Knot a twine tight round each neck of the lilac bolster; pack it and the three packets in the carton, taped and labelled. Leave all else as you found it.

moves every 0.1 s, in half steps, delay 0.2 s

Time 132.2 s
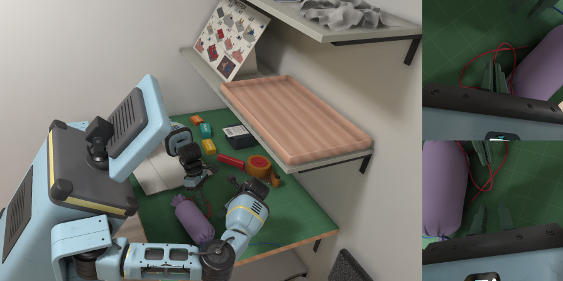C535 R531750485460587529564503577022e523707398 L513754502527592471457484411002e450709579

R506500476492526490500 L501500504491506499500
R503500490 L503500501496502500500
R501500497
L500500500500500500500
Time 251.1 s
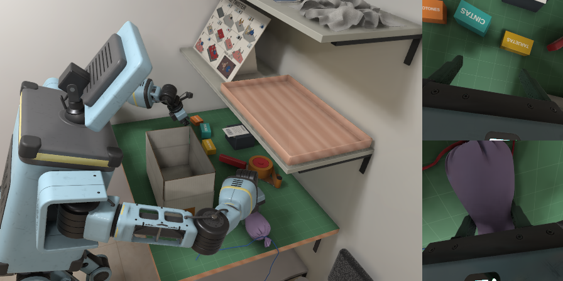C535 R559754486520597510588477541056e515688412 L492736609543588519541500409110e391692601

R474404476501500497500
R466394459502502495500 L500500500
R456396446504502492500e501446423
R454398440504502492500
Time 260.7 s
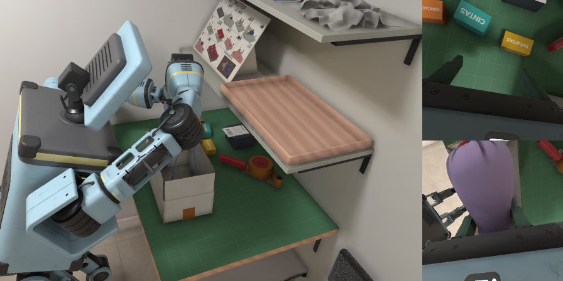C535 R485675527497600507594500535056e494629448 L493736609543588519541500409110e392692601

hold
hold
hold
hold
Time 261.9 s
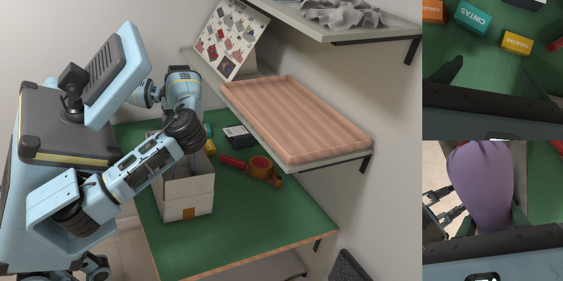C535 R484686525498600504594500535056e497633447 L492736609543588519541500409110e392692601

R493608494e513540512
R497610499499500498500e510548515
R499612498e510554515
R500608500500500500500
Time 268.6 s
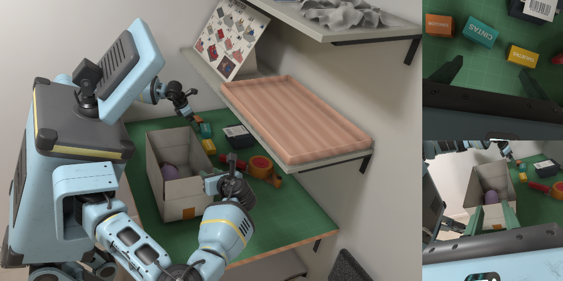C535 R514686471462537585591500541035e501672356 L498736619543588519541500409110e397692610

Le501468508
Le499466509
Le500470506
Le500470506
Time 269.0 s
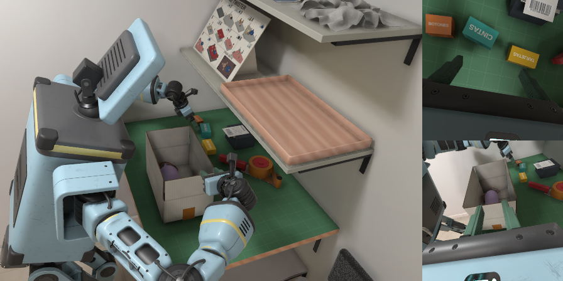C535 R514686471462537585591500541035e501672356 L498736619543588520541500409110e397689611

L500500500e504468505
Le501472504
L500498500e501472504
Le503472503
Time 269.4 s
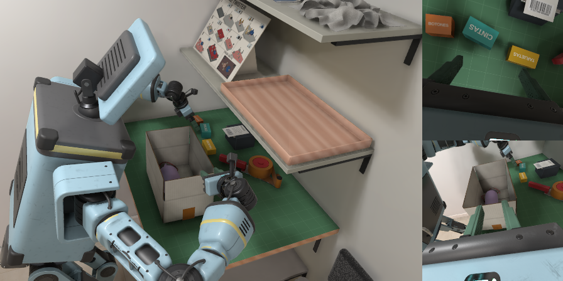C535 R514686471462537585591501541035e501672356 L498736619543588520541500409110e397682612

Le505470502
Le507472502
L499502498498500501500e503474501
Le504474500
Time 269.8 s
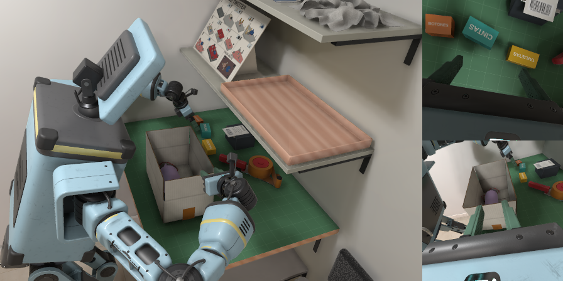C535 R514686471462537585591500541035e501672356 L498736619543588520541500409110e397676613

Le506470500
Le508470499
L500500500
hold
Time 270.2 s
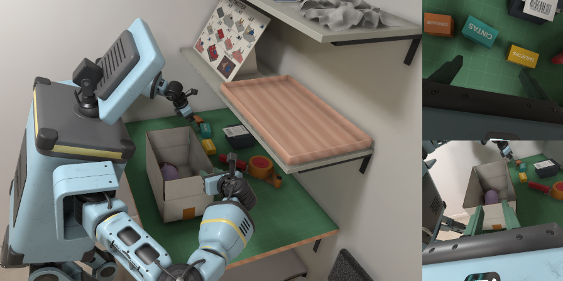C535 R514686471462537585591500541035e501672356 L498736619543588519541500409110e399670613

hold
hold
L506504483499502503500
L518508461498506507500e528492496
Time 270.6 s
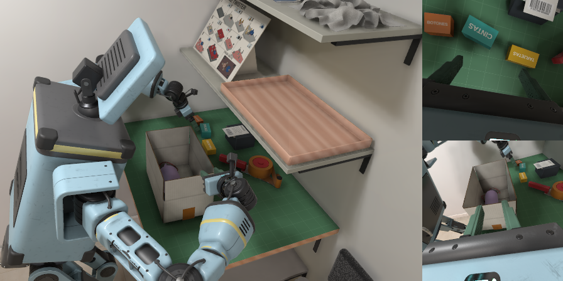C535 R514686471462537585591501541035e501672356 L498736619543588519541500409110e399668613

L533512432496510512500e554490491
L539516415495512515500e574496486
L532516424496510512500e563498485
L520510450497506510500
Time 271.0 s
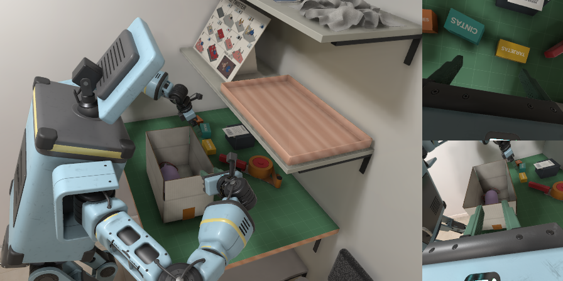C535 R514686471462537585591500541035e501672356 L503738608538591515536500407110e406667612

L511500477
hold
L500500500
hold
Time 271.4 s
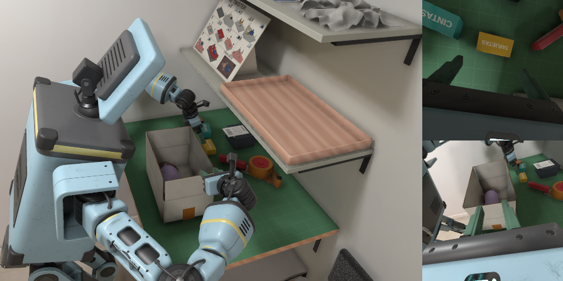C535 R514686471462537585591500541035e501672356 L507740599534593512533500406110e416666609

L502502499
L510512505
L522524509
L538544516
L547560519
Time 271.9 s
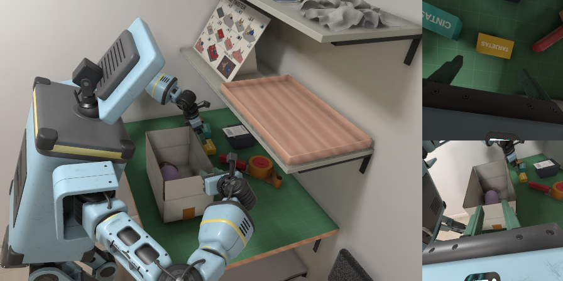C535 R514686471462537585591500541035e501672356 L508742599534593512533500406110e417667609

L537564514
L522556509
L510540505
L505524502
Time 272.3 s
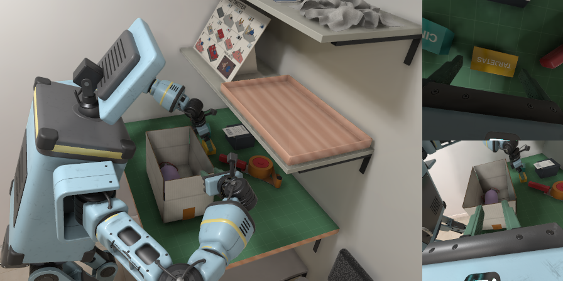C535 R514686471462537585591501541035e501672356 L516754602533594512533500405110e426673605

L503512501
hold
hold
L500500500500500500497
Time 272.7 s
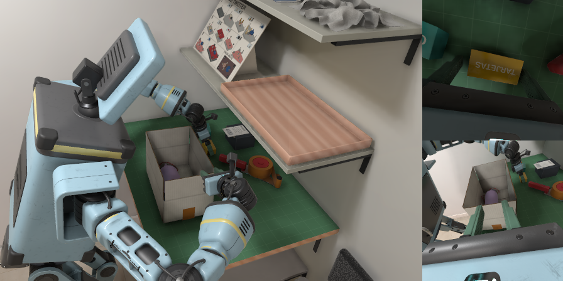C535 R514686471462537585591500541035e501672356 L518759603534593512533500406110e428677604

hold
L500500500500500500497
hold
L500500500500500500497
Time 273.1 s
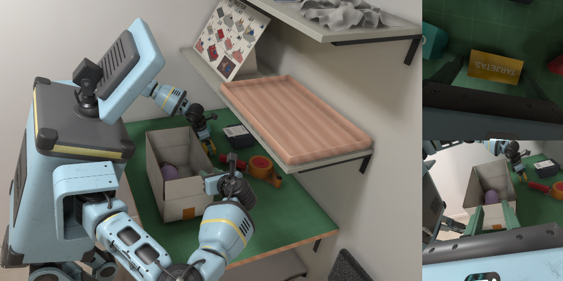C535 R514686471462537585591500541035e501672356 L518759603534593512533500406104e428677604

hold
L500500500500500500497
hold
L500500500500500500497
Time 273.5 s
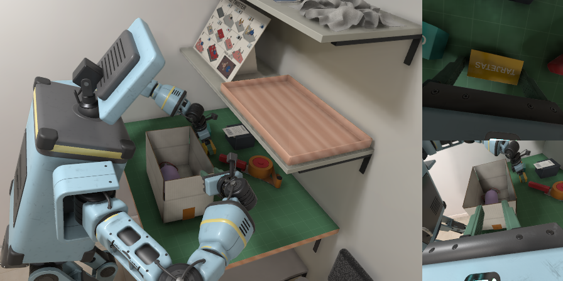C535 R514686471462537585591500541035e501672356 L518759603534593512533500406098e428677604

hold
L500500500500500500497
hold
L500500500500500500497
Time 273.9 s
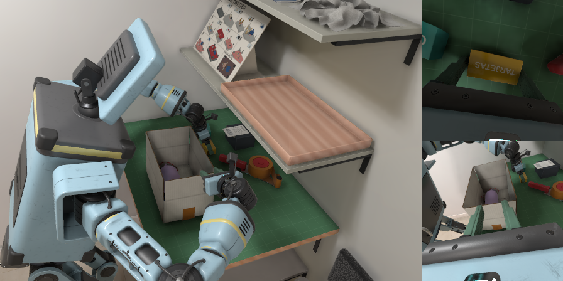C535 R514686471462537585591500541035e501672356 L518759603534593512533500406092e428677604

hold
L498500501500500500497
hold
L500500500
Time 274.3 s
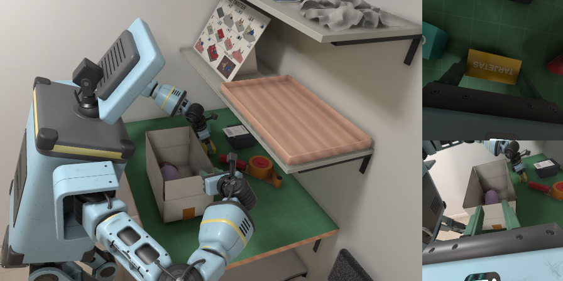C535 R514686471462537585591500541035e501672356 L518759603534593512533500406089e428677604

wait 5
L499482496
L495458493e492472507
L490426489e479456512
L480402480e471454515
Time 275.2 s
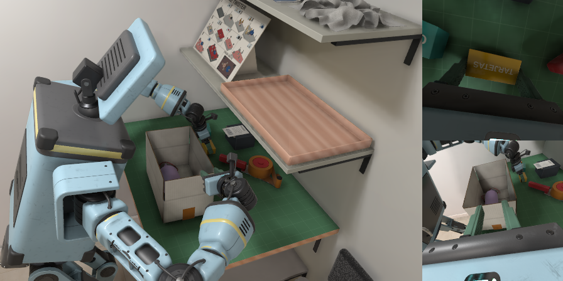C535 R514686471462537585591501541035e501672356 L517758603534593512533500405088e428676604

L461396463e458452518
L442408447498498501500e447452518
L431412440
L427414440500498500500
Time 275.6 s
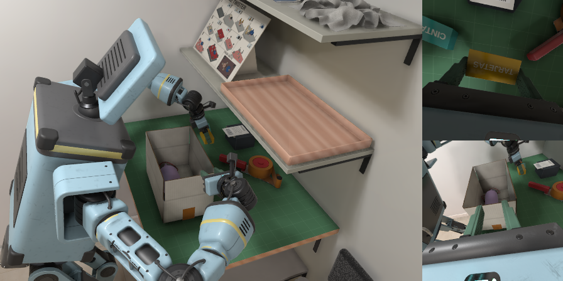C535 R514686471462537585591501541035e501672356 L513738598534593512533500406088e421666607

L422416450501498502500
L423408465
L420404479499498503500
L423406482
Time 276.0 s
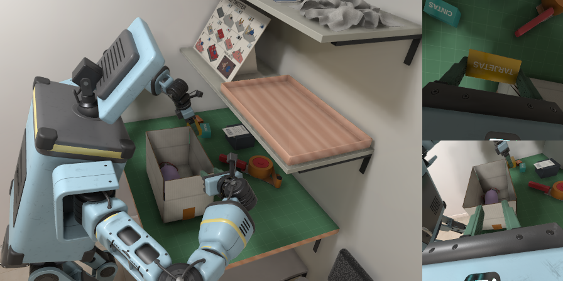C535 R514686471462537585591501541035e501672356 L497719586534593513534500406088e408658610

L443420455e471470496
L473438422e515456490
L509466397e566456482
L534488385e600454470
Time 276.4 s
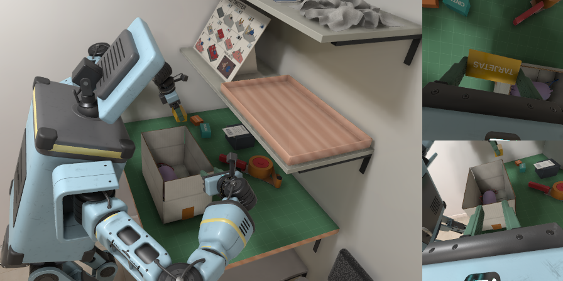C535 R514686471462537585591500541035e501672356 L481699579534593513535500406088e396653611

L544504382e616456455
L545502381e616460444
L545502379e611466438
L545502379e607470426
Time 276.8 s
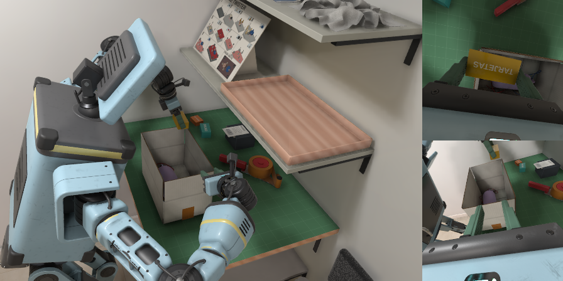C535 R514686471462537585591501541035e501672356 L487695555533593513535500406088e416643605

L545500379e601474416
L542508384e591484413
L537528399
L530556421
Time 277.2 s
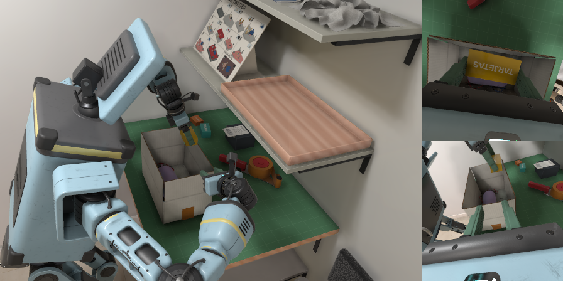C535 R514686471462537585591501541035e501672356 L497696528533593513536500407088e440636588

L516592458
L506616487
L498626501e526562497
L498628501e525564493
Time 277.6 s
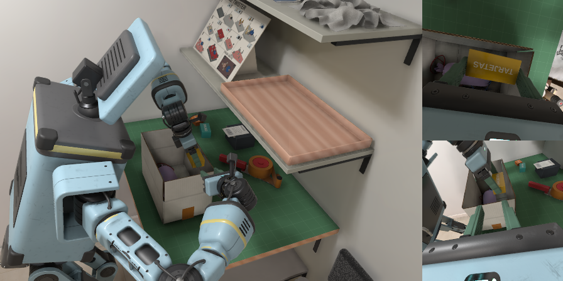C535 R514686471462537585591501541035e501672356 L503707511533593513536501407088e455640574

L500626500e523572494
L498622501e521576492
L498594501e514560493
L500562500e508540493
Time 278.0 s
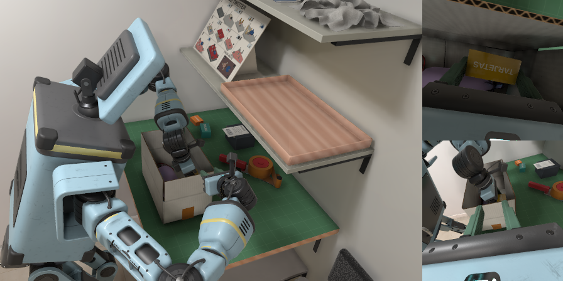C535 R514686471462537585591500541035e501672356 L503736511533593513535500406088e461655572

L500546500e504528494
L500540500e503526497
L500530500e502520499
L500518500500500500515e502512499
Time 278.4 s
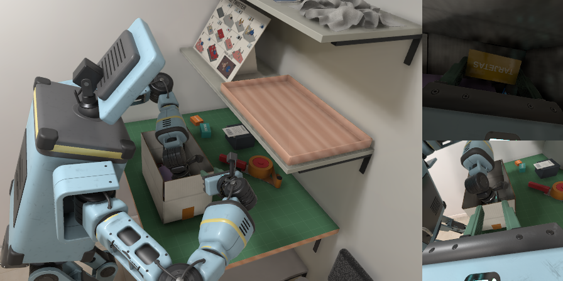C535 R514685471462537585591500541035e501672356 L503752511534593513535500406088e464666570

L500508500e500504500
hold
hold
hold
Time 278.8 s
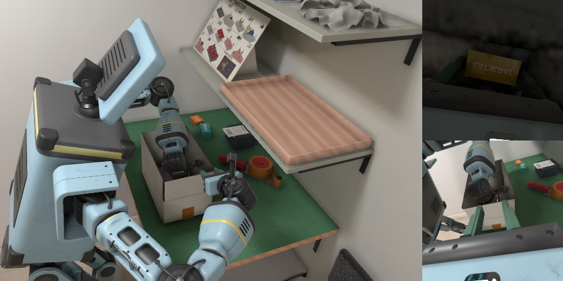C535 R514686471462537585591500541035e501672356 L503757511534593513535500406103e464669569

hold
hold
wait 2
L500482500
L501458502
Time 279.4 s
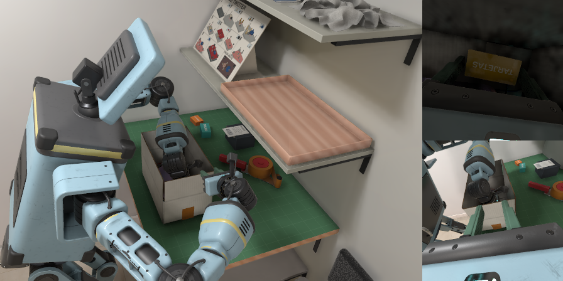C535 R514686471462537585591500541035e501672356 L503757511534593513535500406103e464669569

L503424501
L500396500e486432514
L500378500e481418511
L500376500e476420511
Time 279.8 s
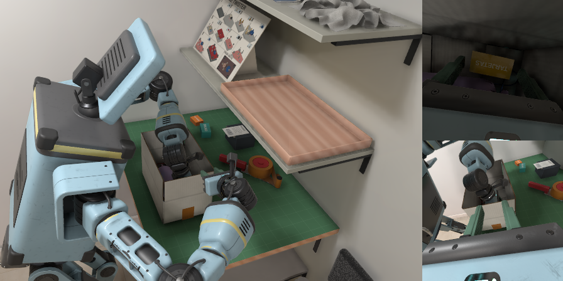C535 R514686471462537585591500541035e501672356 L503744511534593513535500406103e463664571

L500372500e473422508
L499374503
L497378514
L488394532
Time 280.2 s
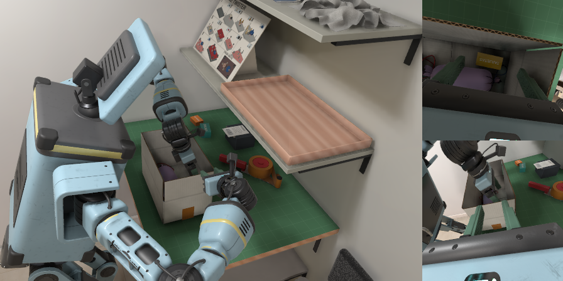C535 R514686471462537585591501541035e501672356 L503717511534593512535500406103e458646573

L474436569
L462476604e419498586
L457498620e406514592
L456500623e396520588
